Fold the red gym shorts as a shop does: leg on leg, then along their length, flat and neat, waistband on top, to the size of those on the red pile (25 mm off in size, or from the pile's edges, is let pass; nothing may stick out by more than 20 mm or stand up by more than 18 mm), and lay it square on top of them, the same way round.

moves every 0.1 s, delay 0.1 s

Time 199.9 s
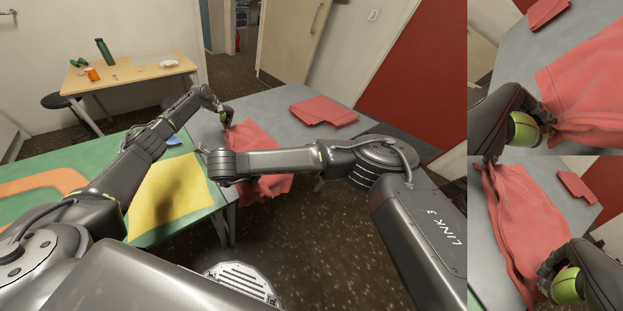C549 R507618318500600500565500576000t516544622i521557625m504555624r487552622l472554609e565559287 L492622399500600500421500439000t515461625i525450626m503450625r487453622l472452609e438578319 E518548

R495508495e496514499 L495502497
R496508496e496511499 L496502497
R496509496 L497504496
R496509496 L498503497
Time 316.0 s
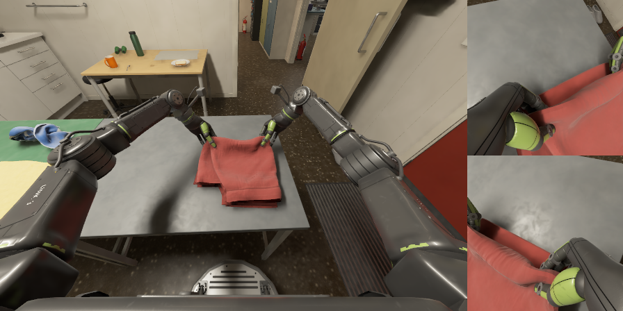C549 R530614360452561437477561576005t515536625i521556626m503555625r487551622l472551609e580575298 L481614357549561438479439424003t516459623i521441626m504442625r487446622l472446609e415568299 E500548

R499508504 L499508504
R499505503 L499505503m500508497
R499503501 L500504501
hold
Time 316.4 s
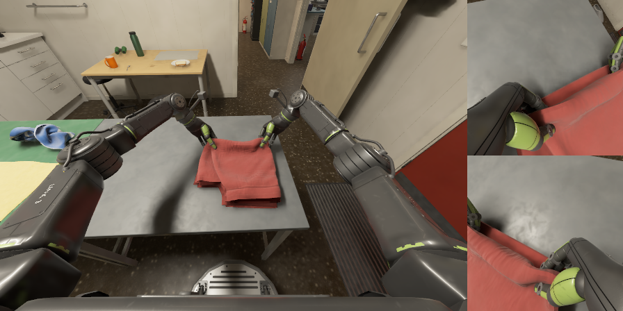C549 R530618362452562437477561576005t515536625i521556626m503555625r487551622l472551609e576575299 L481618359549561438479439424003t516459623i521441626m504442625r487446622l472446609e418570300 E500548

Lt502472487i499519493r501502499
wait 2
Lt502471486m501508496r500503499l500501500
Rt502516495i500491497m501497499l500501500 L500498500t502473487i497518493r500502499
R500497500t501509497i500496498m501501500r500503500l500505500 L500497501501500500500t500486494i498510496m500503498r500498500l500496500
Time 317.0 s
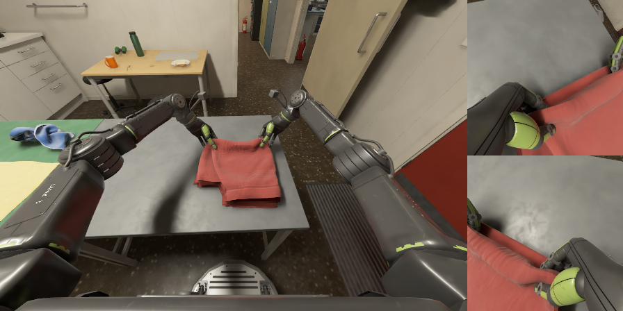C549 R530618362452562437478560576005t515536625i521556626m503555625r487551622l472551609e576575299 L481618359549561438479439423003t517460624i523441626m504442625r487446622l472446609e419570300 E500548

R500496501t500497499i500506499m500508500r500508499l499513500 L500496501t498505500i499498499m500495500r500492499l500490500
R500496501501500501500t500492499i500509499m500510500r501512499l500514500 L500496501502500500500t498512500i500494499m500492500r501492499l500487500
R500497501t500491500i500508500m500508500r500511499l499511500 L500497501t498514500i500493499m500492500r500489499l500489500
R500497500502500500500t500491500i500507500m500505500r500509500l501507500 L500497500502500500500t499513500i500493499m500494500r500492500l501493500
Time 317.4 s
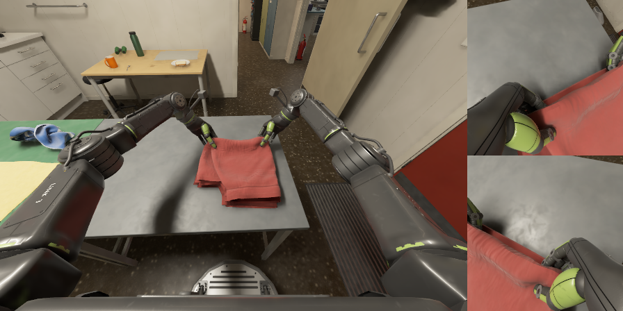C549 R530617363452562438477560577017t515531624i521563625m504564625r488561621l472564609e575574300 L481617360549562439479441422015t515467624i521437625m504437625r488439621l472436609e419569301 E500548

Ri500506500m500504500r500507500l501505500 L500497500t500507500i500494499m500496500r500493501l501495500
R500498499502500500500t500498500i500503500 L500497500502500500500t500502500i500496500
R500497500502500500500t500498500m500503500r500503500l500503500 L500497500t500501500m500498500r500497500l500497500
R500497501502500500500t500499500 L500498500502500500500i500500501
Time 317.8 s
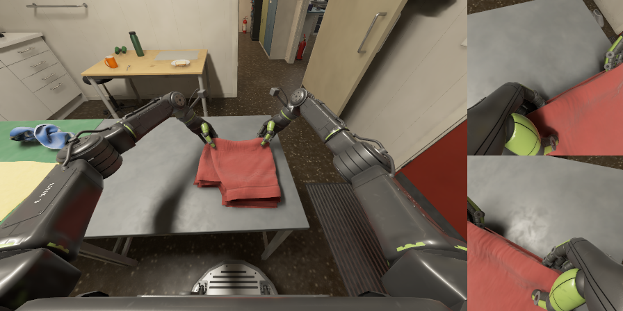C549 R530617364452563439477558578029t515525624i521570625m504569625r488569621l473570609e576575300 L481617361549564441479443421030t515476624i521430625m504432625r488431622l473429609e418569300 E500548

R500497501t500498500i500501500m500502500r500502500l500503500 L500497500t500502500i500500501m500497500r500498500l500497500
R500498501502500500500 L500497501502500500500m500498500l500498500
R500497501t500497500i500502500m500502500r500503500l500503500 L500497502t500502501i500498500m500497500r500498500l500498500
R501497500502500500500t500498500 L500498501502500500500r500498500
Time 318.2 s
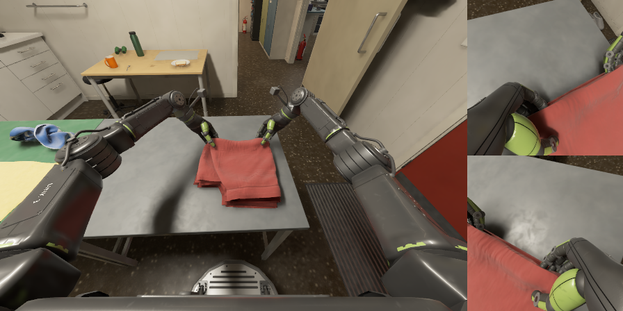C549 R530616365452565441477556580033t515523624i521571626m504571625r488571621l473573609e576574300 L481616362549565443479445419034t515477624i521429626m504429625r488429622l473427609e418569300 E500548

R500497500i500501500 L500498500m500499500l500499500
hold
hold
hold
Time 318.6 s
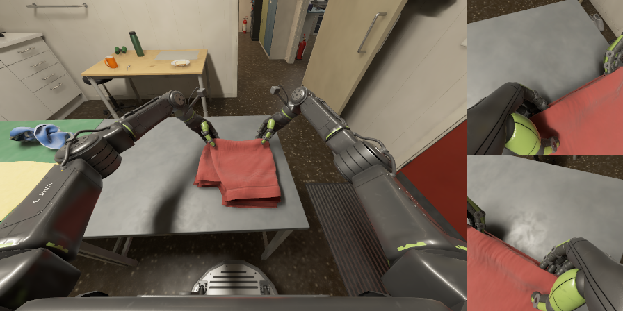C549 R530616365452566442477555581036t515522624i521572626m504572625r487573621l472575609e576574300 L481616363549566443479446419036t515479625i521427626m504428625r488427622l473426609e418569300 E500548

R500499501502500500500t500499500i500501500m500501500r500501500l500501500 L500498501502500500500t500501500i500499500m500499500r500499500l500498500
R500498503504501500500t500496500i500504500m500504500r500503500l500503500 L500497503504500501500t500504500i500497500m500497500r500496500l500496500
R500496505506501500500l500503500 L499496505506500501500
R501495506508500500500t500495500i500504500m500505500r500504500l500505500 L499495507508500500500t500505500i500496500m500495500r500496500l500496500
R501495506509500500500i500503500m500503500 L498494506508500500500m500497500r500497500
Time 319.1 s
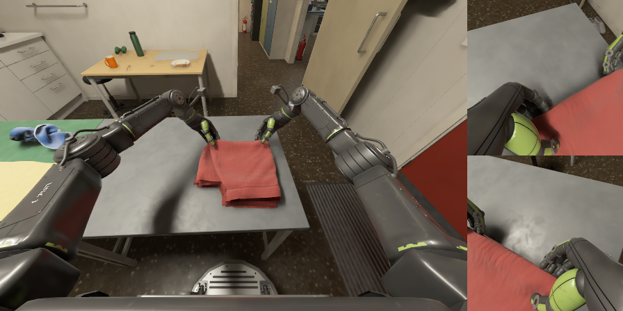C549 R530615367452569446478550584041t515519624i521575626m504575625r487575621l472577609e577574299 L480615365549569447480450416041t515481625i521425626m504425625r488424622l472422609e417568300 E500548

R501494505509500500500t500496500i500504500m500503500r500504500l500504500e508499497 L498494505508500500500t500504500i500496500m500496500r500496500l500496500
R502493503508500500500m500502500 L498493503509500500500
R502492501508500500500t500497500i500503500m500503500r500503500l500502500 L498493501509500500500t501503500i500497500m500497500r500497500l500497500
R502492500509500500500m500502500 L498492499508500500500
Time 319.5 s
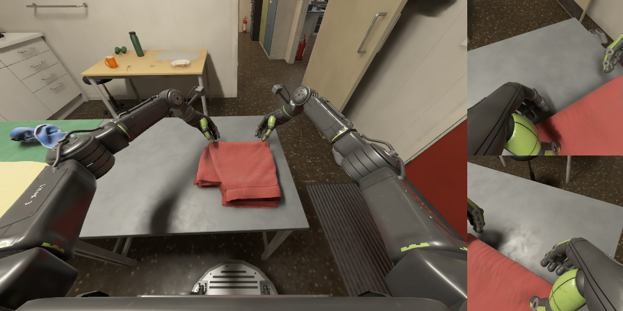C549 R530614371452576455478539589050t515515624i521579626m504579625r487580621l472582610e581575298 L480614368549576456479461410050t514485625i521421626m504421625r488420622l472418609e414568299 E500548

R502490499509500501500t500498500i500502500m500502500r500502500l500502500 L498490499508500500500t500502500i500498500m500498500r500498500l500498500
R503489498508500501500 L497488499508500500500
R503488499508500500500t501498500m500502500r500502500l500502500 L497487499508500500500t500502500m500498500l500499500
R503487499507500500500i500501500 L496487499508500500500i500499500m500499500r500499500e490495496
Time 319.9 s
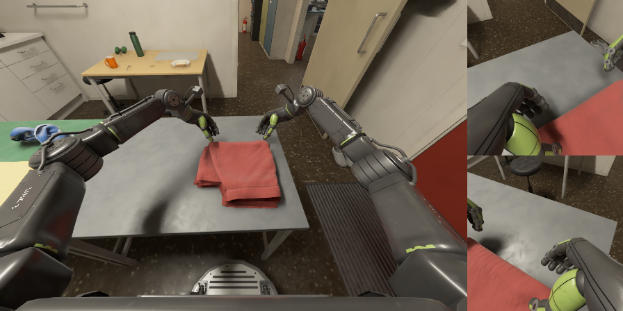C549 R531611371452580464477528593054t514513624i521581626m504581625r487582621l472584610e587577295 L479611369549580465479471406054t515487625i521419626m504419625r488418622l472416609e408567297 E500548

R504487498506500500500t500498500i500502500r500502500l501501500 L497487498507500500500t500502500i500498500m500499500r500498500l500499500e490494495
R503486498507500501500m500501500 L497486498506500500500m500499500e492495496
R503486499507500501500t500498500m500501500l500501500 L497487498506500500500m500498500l500498500e493495497
R504487498506500500500t500499500 L497487498506500500500
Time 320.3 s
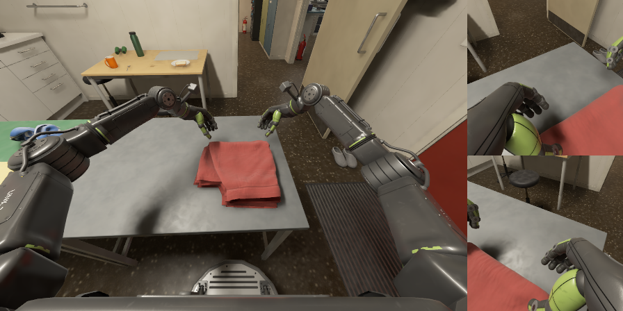C549 R533605372452584474477516596057t515511624i521583626m504583625r487584621l473586610e592577292 L477605369548584475479483404058t515489625i521417626m504417625r487416622l472414609e404565294 E500548

R504487498505501500500t500499500i500501500m500501500r500501500l500501500 L496487498506500500500t500501500i500499500r500499500
R502490498504500500500 L497490498504500500500
R501494499 L498494499502500500500
R501497499501500500500
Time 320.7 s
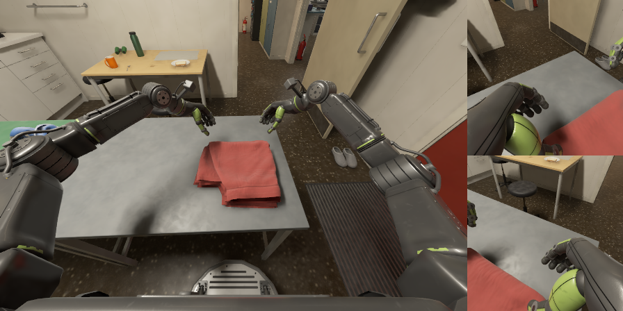C549 R534600372452586481478509597059t515510624i521584626m504584625r487584621l472587609e595576291 L476600369548586482480491403060t515490625i521416626m504416625r487415622l472413609e400563293 E500548

hold
R500499499
hold
L500499498
hold
Lt505498500i500496500m500499500
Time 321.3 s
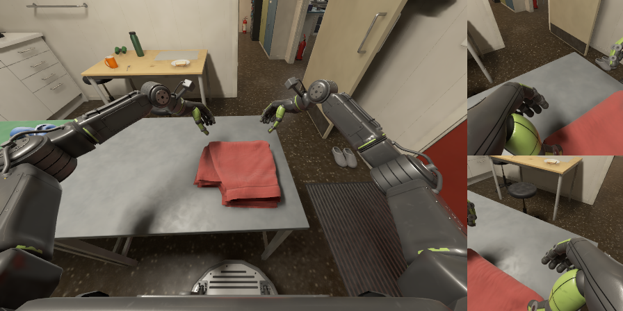C549 R535599372452586482478508597060t515509624i521584626m504584625r487585621l472587609e595576290 L476599369548586483479492402060t515490625i521416626m504416625r487415622l472413609e400563292 E500548

Lt529484499i501481497m500488502r500496500
Lt551459487i503463489m500464498r499485500l498493497
Lt550437469i505455479m500450490r497464493l493481491
Lt521428455i504466480m501453482r496448479l490473484
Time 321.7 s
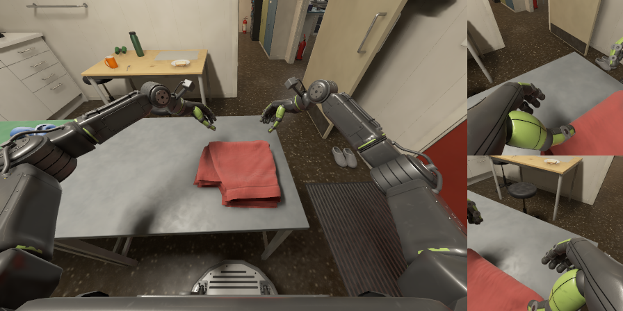C549 R535599372452586482478508597060t515509624i521584626m504584625r487585621l472587609e595576290 L475599369548586483479492402062t556466620i523388620m504391626r487405622l471409608e400563292 E500548

Lt492442461i502481486m501471483r496459478l491475483
Lt482466476i501491492l494482484
Lt487487492i501493493m500491492r499493492
Lt492496500l499495494
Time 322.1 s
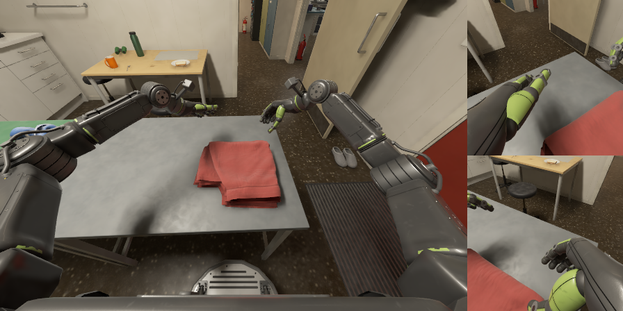C549 R535599372452586482478508597060t515509624i521584626m504584625r487585621l472587609e595576290 L475599369548586483479492402027t560398575i526361601m505353608r483358600l461380589e400563292 E500548

Rt505502501i500504500m500501500 Lt496499500m500495495r500498498
Rt530518499i501519497m500512502r500505501l500501499 Lt498499500
Rt551542486i503537489m500536498r499518500l497508497 Ll500498498
Rt549563468i504545479m500550490r497539492l493518492 Ll500499499
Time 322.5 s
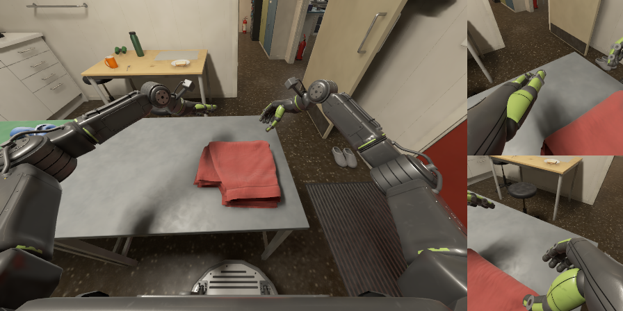C549 R535599372452586482478508597061t533518625i522596624m504591627r487588622l472587609e595576290 L475599369548586483479492402030t556396575i527357597m505347602r482355597l460376584e400563292 E500548

Rt520571455i504534480m501548482r496545483l490526485
Rt489559460i502519486m501529483r497534483l491524483 Lt501500500
Rt482534477i501509492m501512491r498517488l494519483
Rt488512493i501507493m500510491r499510491
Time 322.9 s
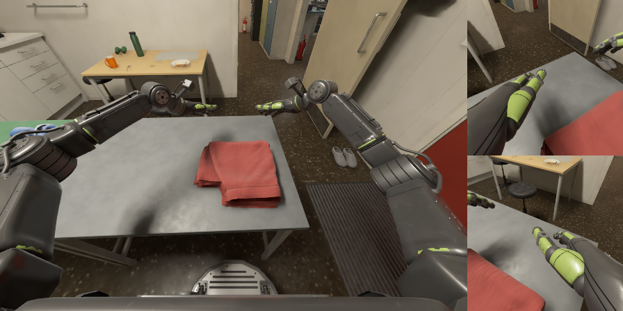C549 R535599372452586482478508597029t565598576i526638603m504645610r483636606l462616593e595576290 L475599369548586483479492402030t557396574i527357597m505347602r482355597l460375583e400563292 E500548

Rt494502500m500507494r499507493
R500500498501499500500m500505495 L500500498502502500500t498499500
R499502497503496500500m500502497 L501502498503504500500
R499505496505492500500m500502497r500501499 L501504497505507500500
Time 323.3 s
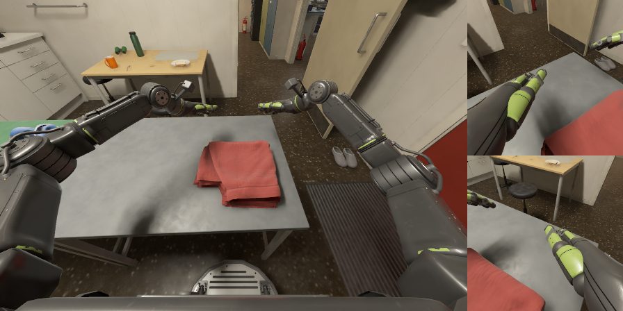C549 R535600371452586482476507597029t555604574i527643597m504653603r482644598l460623585e595576290 L476600369548586483477494403030t556396574i527357597m505347602r482355597l460375583e400563292 E500548

R499507494508489501500m500502497 L501507495508511500500t501500500
R499508494509488501500m500501498 L501509494509512500500
R498508493509487500500 L502508495509512500500
R498508493509487500500m500502497 L502508495509513500500t499500500
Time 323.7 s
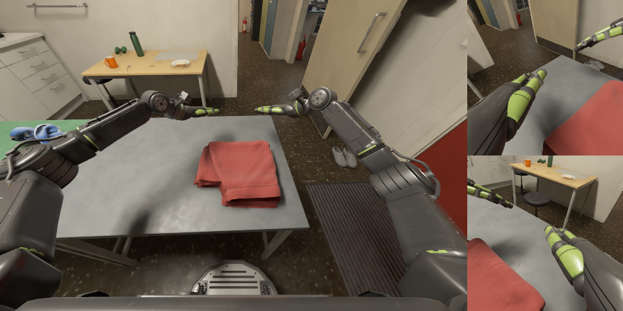C549 R534603370455588485460495592029t555604574i527643597m505651605r482645597l460623585e596580288 L476604367545588485462504408030t557397574i527357597m505347602r482355597l460375583e398567291 E500548

R498508494509487500500 L501508495509513500500t498499500
R499509494509487501500m500503496 L501509495509513500500
R498508494509487501500e499505498 L501508495509513500500t499500500
R498508494509487500500 L502508495509513501500
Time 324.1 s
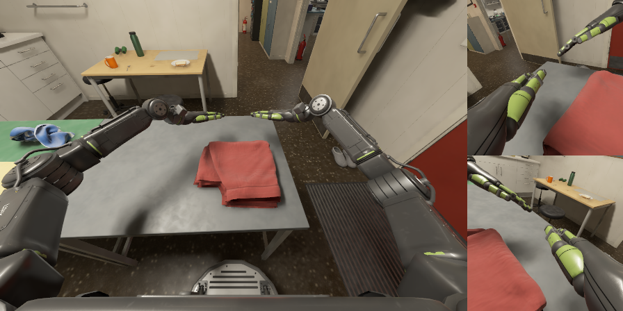C549 R533608367457589488443483580028t555604574i527643597m505651606r482645597l460623585e596584287 L477608366543590489444517419030t556396574i527357597m505347602r482355597l460375583e398572289 E500548

R499507494509487500500 L502508496509513501500
R499508494509487500500 L501508496509513500500
R499507495509487500500 L501507495509513500500
R498506495509487501500 L501507496509513500500t500499500
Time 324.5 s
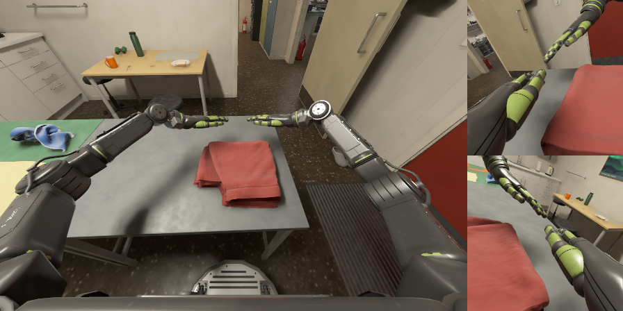C549 R533612365459591492428473564028t555604574i527643597m505651606r482645597l460623585e595586286 L477612364541591493429527435030t556397574i527357597m505347602r482355597l460375583e400577289 E500548

R498507495509487501500 L501507496509513500500
R499507496509487500500 L501507496509513500500
R499506496509487500500 L501507496510513500500
R499506496509487500500 L501506497510513500500
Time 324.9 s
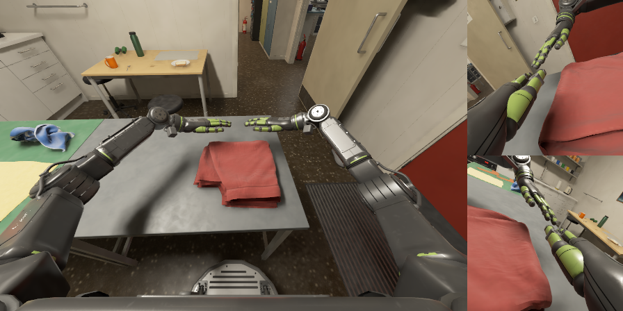C549 R532615364460591497417465544028t555604574i527643597m505651606r482645597l460623585e592589286 L478615363540592498418535454030t556396574i527357597m505347602r482355597l460375583e403582289 E500548

R499506496509487500500 L501506497509513501500
R499505497509487500500 L501506498509513501500
R499505497509487500500 L501506498509513500500e510501506
R498508498508489500500 L501508498508511500500
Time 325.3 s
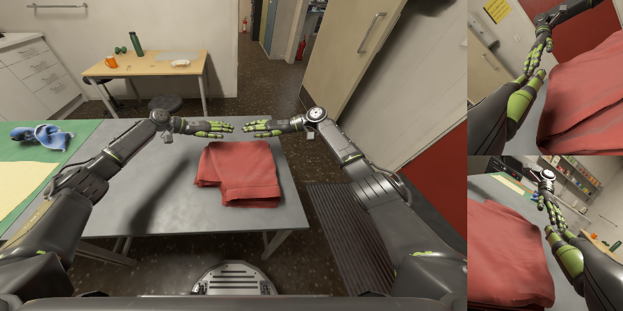C549 R532618363460592501411460521028t555604574i527643597m505651606r482645597l460623585e588589288 L478619363540592503411540477030t556396574i527357597m505347602r482355597l460375583e406585290 E500548

R498513498506492500500 L502512498506508500500
R497518498503495500500 L503518498503505500500
R497522499501499500500 L503523499
R497520499 L503520500
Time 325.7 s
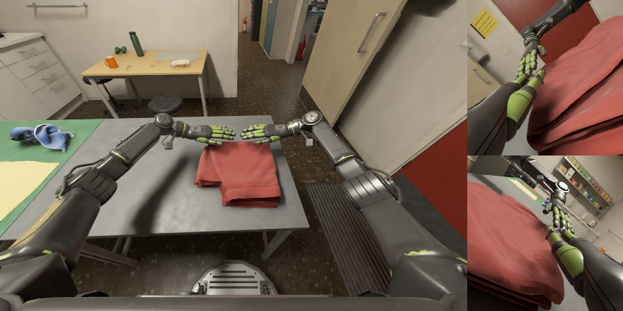C549 R531625363459591503409459508028t555604574i527643597m505651606r482645597l460623585e585590290 L479626362541591505409541490030t556396574i527357597m505347602r482355597l460375583e410587291 E500548

R499514499 L501514500
R499507499 L501507499
hold
hold
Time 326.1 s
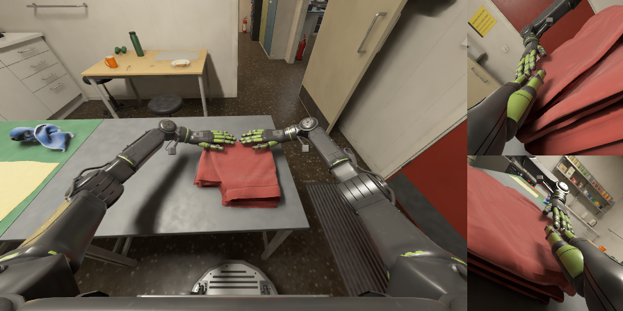C549 R530631363459591504409459509028t555604574i527643597m505651606r482645597l460623585e582593289 L480631362541591505409541490030t556396574i527357597m505347602r482355597l460375583e413590291 E500548

hold
R500500499 L500500499
R501503499 L499503499
R500505498 L499505499
R500506498 L500506499
R501506499 L500506498
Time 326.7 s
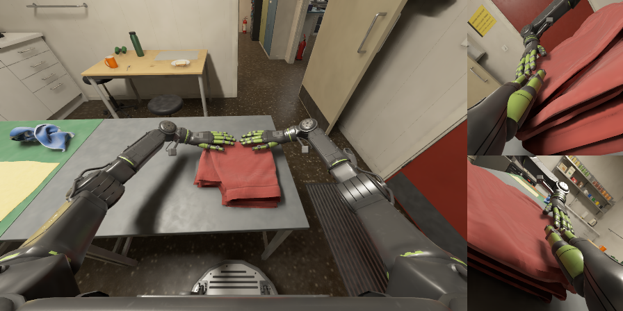C549 R530632363459591504409459509028t555604574i527643597m504651606r482645597l460623585e582593289 L480633363540591505409541490030t556396574i527357597m505347602r482355597l460375583e414590291 E500548

R501505499 L500505498
R500505499m500503496 L499505499
R500506499m500504495 L499506499
R500507498m500504495 L500506499
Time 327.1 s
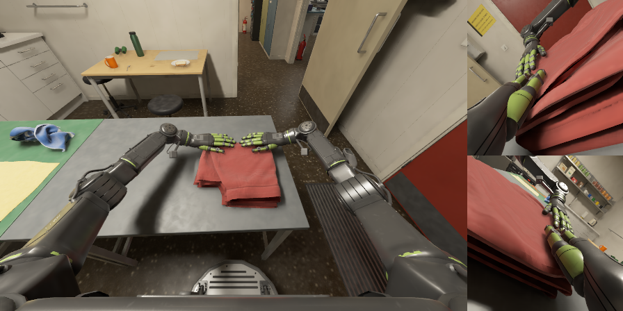C549 R530635363459591504409459509029t555604574i527643597m504652604r482645597l460623585e581594290 L479636362541591505409541490030t556396574i527356597m505346601r482355597l460375583e415591291 E500548

R500507498m500503495 L500506499
R500506499m500503495 L499507499m500502502
R500507499m501502496 L498508499m499503503
R500508499m501501496 L498510499i500502503m499504504
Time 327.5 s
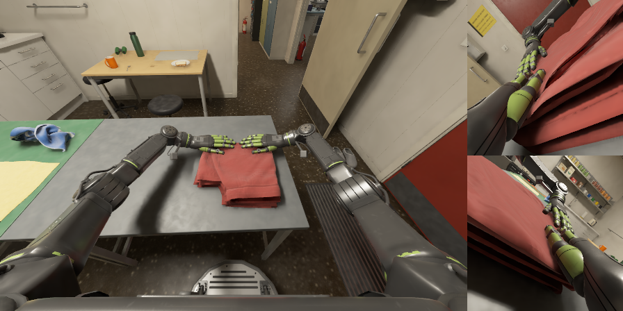C549 R531638363459591504410458509031t555604574i527644596m504655600r482645597l460623585e579594290 L480638363542591505410542490031t556396574i527355595m505344599r482355597l460375583e416592291 E500548

R501509499i500498502m501501496 L498511499t500501502m499504505
R501509499i500497503m500500497 L498511499i500504504m499505507
R501510499t501499502i500496505m500499500 L498512499i500504504m500506508
R501511499m500495505 L498514499t501502503i500505505m500507508
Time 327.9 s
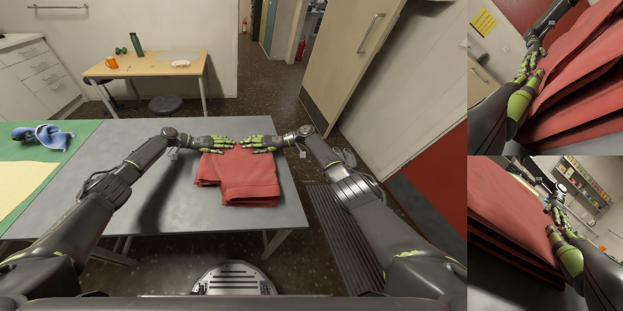C549 R531639364458591504410458509032t554605572i527646593m505657595r482645597l460623585e578594291 L480639364543590505410543490031t556395573i527354594m504344598r482355597l460375583e417593292 E500548

R501512499t502498503i500495507m500494507 L497514499m500507508
R501513499i500494507m500497505 L497515499t501503504i500505506m500508509
R501514500t501497504i501493508m500497505 L497516499i500505506
Rm500497506 Li500506507m500509509
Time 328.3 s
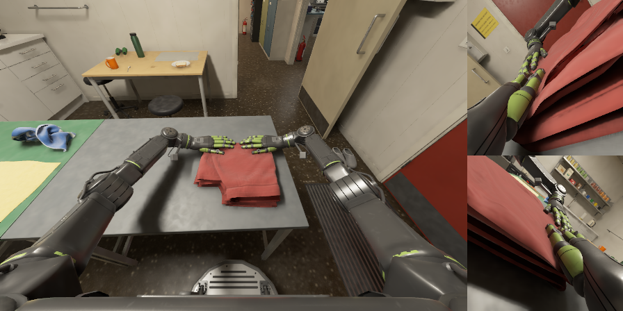C549 R531639364457590504410457509031t555605572i526646594m504656597r482645597l460623585e577594292 L480639364544590505411544490031t556395573i527355594m504344599r482355597l460375583e418593293 E500548

R501515499t501497505i501493508m500497505 L497517499t501503505m500509510
Ri500493508m500495506 Li500506507
Rt501497505i500492508m500494507 Li500506507m500509510
R502516500i501492508 Li500506507m500510510
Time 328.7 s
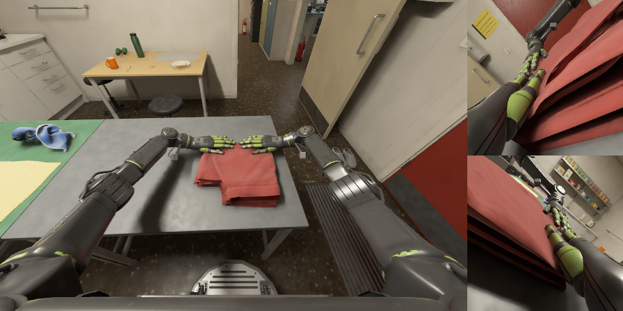C549 R530639365456590504411456509031t556604573i526645595m504656598r482645597l460623585e577594293 L480639364544589505411545490031t556396574i526356596m504345600r482355597l460375583e418593293 E500548

Rm501494507 Lt502504505
Rt500497504i501492508m501494507 Lm500510510
Rm501494508 Lt501504504i501507507m500510510
Ri501492508m501493508 L496519499m500510511
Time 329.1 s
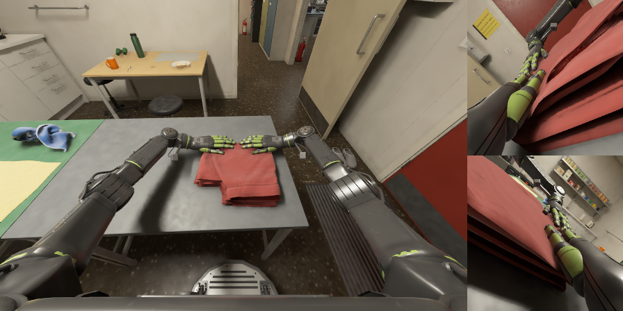C549 R530639365456590504411456509030t555604574i526644596m504655600r482645597l460623585e577594293 L480639364545589505411545490030t555396574i526356596m504346601r482355597l460375583e418593293 E500548

Rt501497505i501492509
Rm500493508 L496518499
Rm500493508 Lt501503505m500511511
Ri501492508 Lt500502505
